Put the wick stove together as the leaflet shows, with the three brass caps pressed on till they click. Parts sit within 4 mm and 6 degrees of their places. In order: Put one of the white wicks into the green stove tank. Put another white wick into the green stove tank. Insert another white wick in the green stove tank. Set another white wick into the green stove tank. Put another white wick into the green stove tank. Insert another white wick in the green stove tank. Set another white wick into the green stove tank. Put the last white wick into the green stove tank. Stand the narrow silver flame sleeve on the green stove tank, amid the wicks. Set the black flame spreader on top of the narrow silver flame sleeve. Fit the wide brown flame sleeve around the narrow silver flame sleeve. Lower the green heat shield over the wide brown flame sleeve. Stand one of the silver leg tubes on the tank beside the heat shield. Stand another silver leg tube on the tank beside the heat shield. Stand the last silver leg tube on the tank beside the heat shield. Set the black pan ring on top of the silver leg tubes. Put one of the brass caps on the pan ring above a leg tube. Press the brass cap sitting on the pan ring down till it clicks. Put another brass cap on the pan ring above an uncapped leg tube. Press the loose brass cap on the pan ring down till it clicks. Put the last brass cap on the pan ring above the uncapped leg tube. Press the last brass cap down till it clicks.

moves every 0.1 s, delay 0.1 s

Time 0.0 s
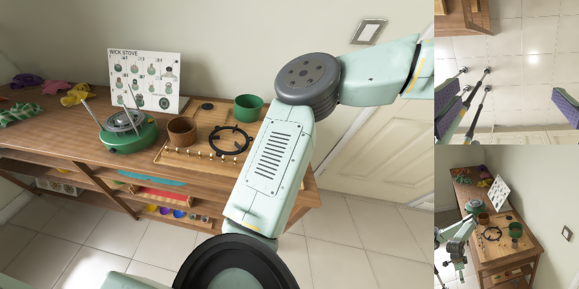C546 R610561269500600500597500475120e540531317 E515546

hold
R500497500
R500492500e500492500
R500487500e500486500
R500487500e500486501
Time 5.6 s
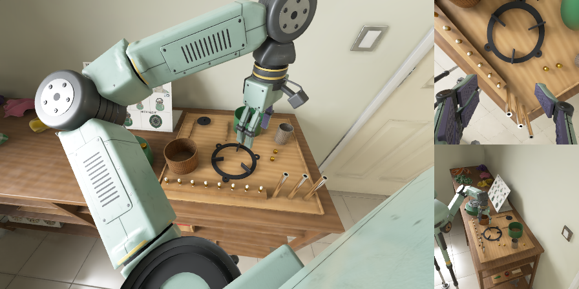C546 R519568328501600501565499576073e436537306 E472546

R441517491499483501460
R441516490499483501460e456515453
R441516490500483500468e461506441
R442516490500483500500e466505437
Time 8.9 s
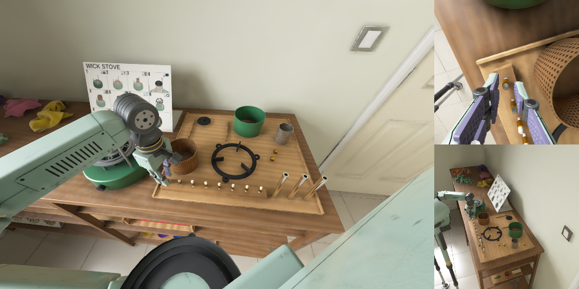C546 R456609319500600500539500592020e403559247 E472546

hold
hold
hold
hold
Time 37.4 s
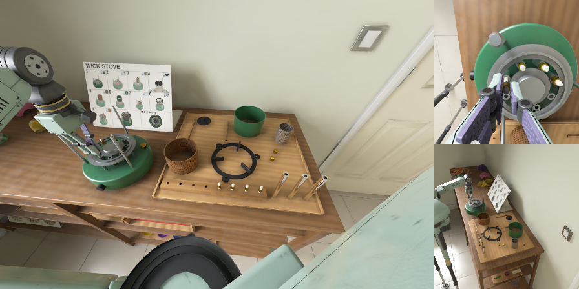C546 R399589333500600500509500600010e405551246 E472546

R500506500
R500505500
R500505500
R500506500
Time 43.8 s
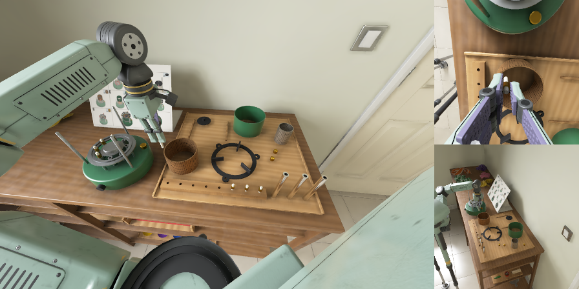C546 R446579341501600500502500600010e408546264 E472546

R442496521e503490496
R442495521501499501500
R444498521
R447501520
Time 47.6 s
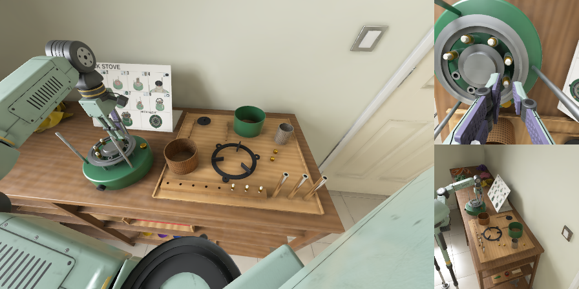C546 R413586353500600500501500600018e408550267 E472546

R541480483500501500500
R551489479
R556497477
R558500476500501499500
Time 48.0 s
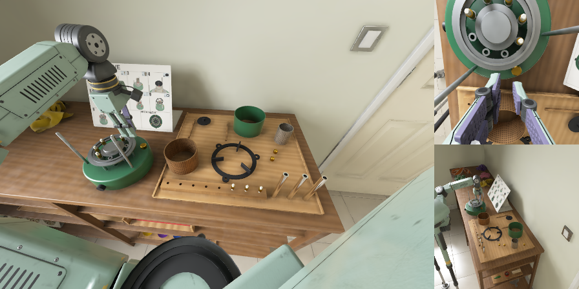C546 R435581344499600501502499600018e408545262 E472546

R558501476
R557502476
R558504476499501499500
R558506476
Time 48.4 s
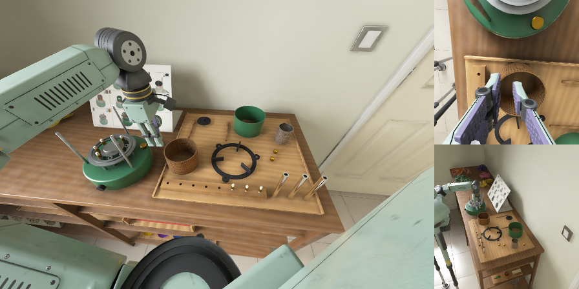C546 R460583334499600500503500600018e409542261 E472546

R558507476e509486510
R558509476e509489516
R558510477500501499500e507501528
R558511477e509505536
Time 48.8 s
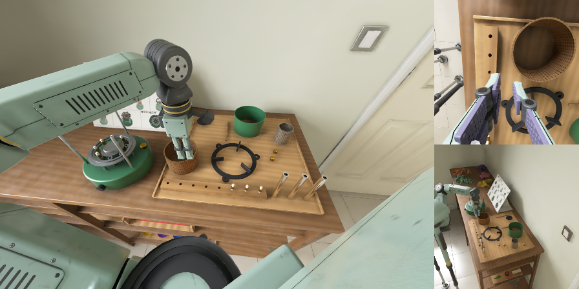C546 R482586325499600501504499600018e413538269 E472546

R557511477500501499504e513505542
R555511477e517508549
R551511479e521506547
R539509484e519502534
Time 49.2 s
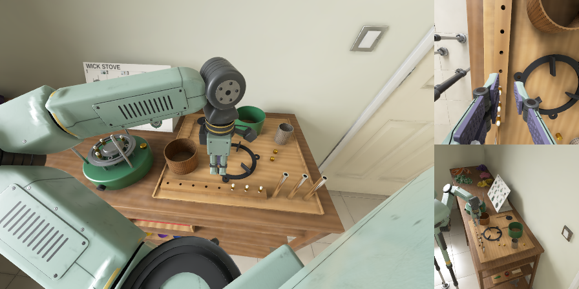C546 R507591315499600501505499600022e420539288 E472546

R524508490e513506524
R511509496e505514518
R503509499499501499500e499515510
R500506500
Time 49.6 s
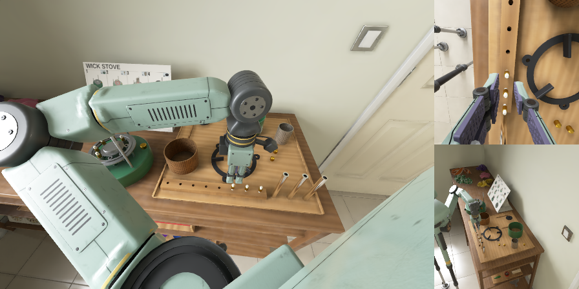C546 R512594313500600500505500600022e424543296 E472546

R500502500
hold
hold
R500508501
R500518501
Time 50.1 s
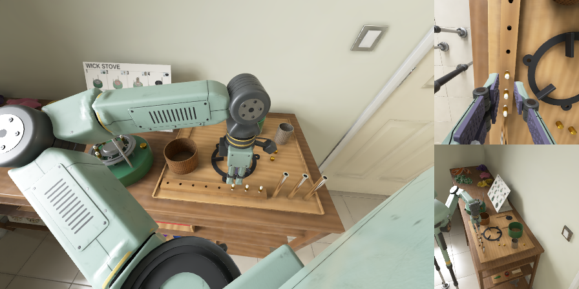C546 R512596313500600500505500600022e424544297 E472546

R500525501
R501528501
R500523500
R500515500501500499485
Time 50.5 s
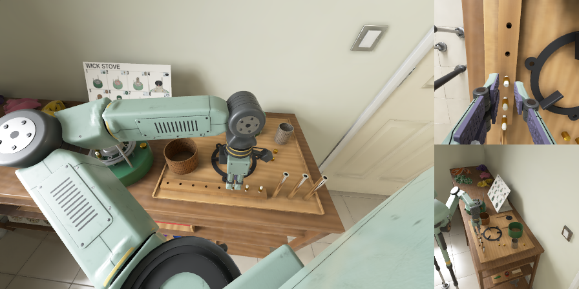C546 R512606313500600500505500600022e423548298 E472546

R500506500
hold
hold
hold
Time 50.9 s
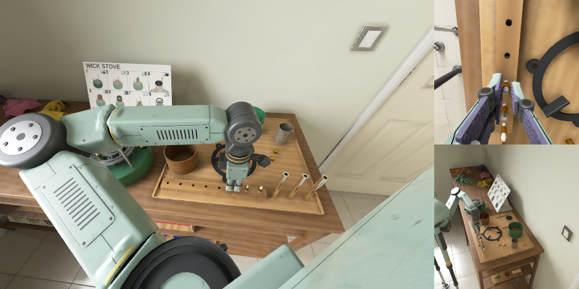C546 R512609313500600501505499600011e423549298 E472546

hold
R500498500500500500496
R500488500
R498476501500499500500
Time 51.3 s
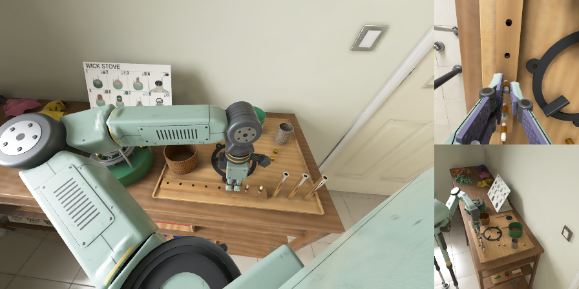C546 R512606313501600501505499600010e423548298 E472546

R489468504500496500500
R477465508499493501500
R462468513499491501500
R450473517500490500500
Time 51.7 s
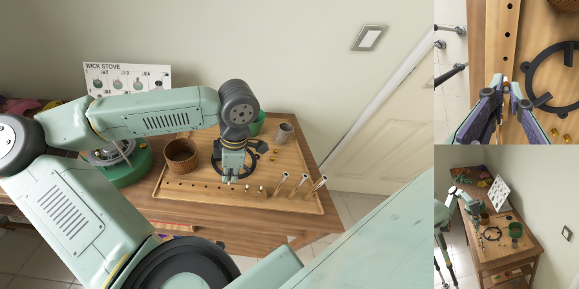C546 R502592317500600500496500600010e418546288 E472546

R443475519500488500500
R444477519500487501500e484496459
R443477519500487501500e490486457
R444477519500487501500
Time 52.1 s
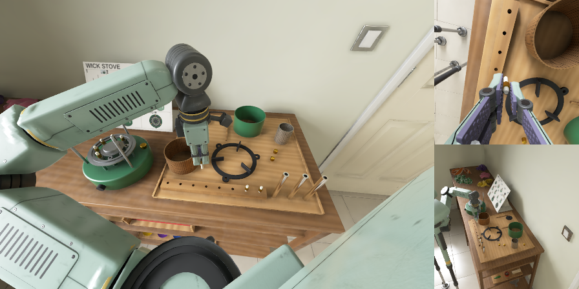C546 R481583324501600500480500598010e410546270 E472546

R443476519500487501500
R443477520500487501500e499493482
R443478518500487501500e504481478
R441478517500487501500e505481481
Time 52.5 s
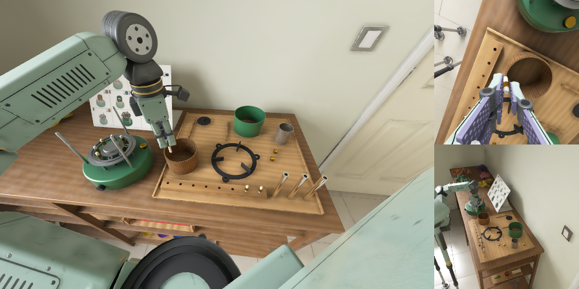C546 R456572332502600500461501592010e409542260 E472546

R440480513501487502500
R439485508501487502500
R437491501500486501500
R438498495500486501500
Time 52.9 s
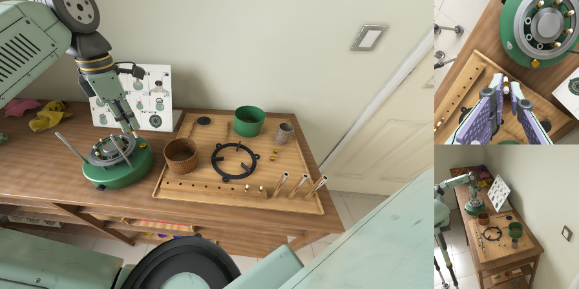C546 R430564336501600500444500583010e409539255 E472546

R444512492500487501500
R454525492500490501500e494511483
R473538495500494501500e496507482
R490544498e497506485
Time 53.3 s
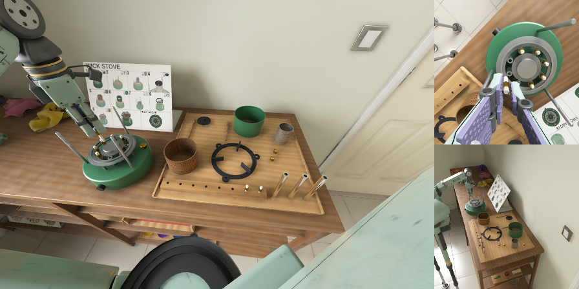C546 R408574333501600500430500571010e408543248 E472546

R498535499e496510491
R500521500
R500509500
hold
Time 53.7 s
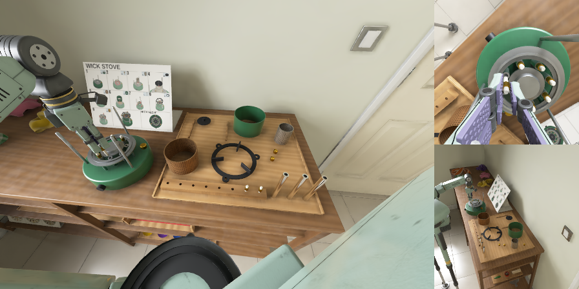C546 R407585333500600501430500571010e406547245 E472546

R500500500
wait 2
R500502500
R500504500
R500505500
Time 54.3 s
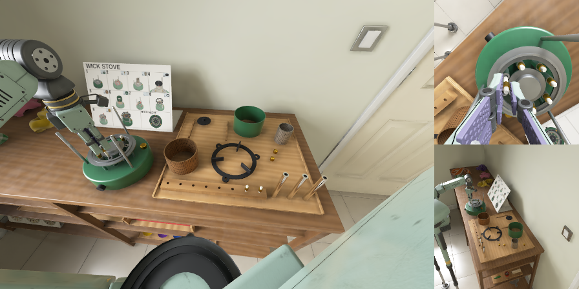C546 R407585333500600501430500571010e406547245 E472546

R500505500
R500506500
R500506500
R500506500
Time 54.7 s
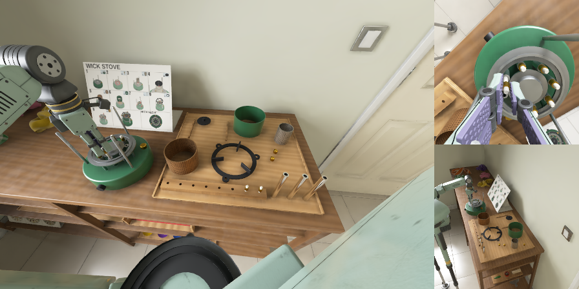C546 R407588333500600501430500571010e406548245 E472546

R500505500
R500505500
R500505500
R500506500
